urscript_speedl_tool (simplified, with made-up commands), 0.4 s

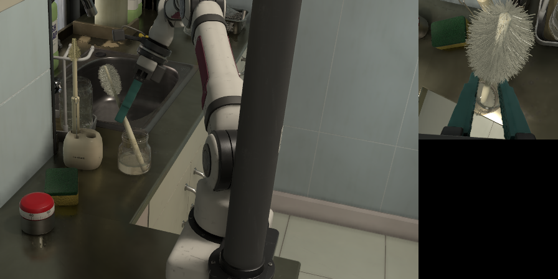R -139 609 1224, -39 88 -27, -1 29 96, 26. Camera 728, 4 47 88, 100 -8 0

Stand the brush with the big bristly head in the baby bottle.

speedl(in_tool([-0.006, -0.002, -0.070, 0.00, 0.00, 0.00]), a=5)
rq_move(173)
